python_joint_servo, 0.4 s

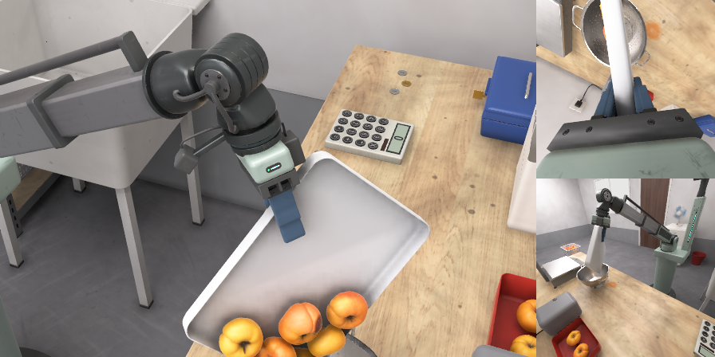R joints 8 119 185 191 0 -98 -49, 886 -122 359, 35 -6 -94, -60 76 -27, 29. Camera 1088 -752 1004, -26 71 -65, 94 35 1
arm.servo_j([0.144, 2.074, 0.185, 0.191, -0.005, -1.714, -0.847])
arm.gripper.move(0.029)

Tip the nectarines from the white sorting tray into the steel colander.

arm.servo_j([0.219, 2.063, 0.219, 0.225, 0.142, -1.827, -0.839])
arm.gripper.move(0.000)
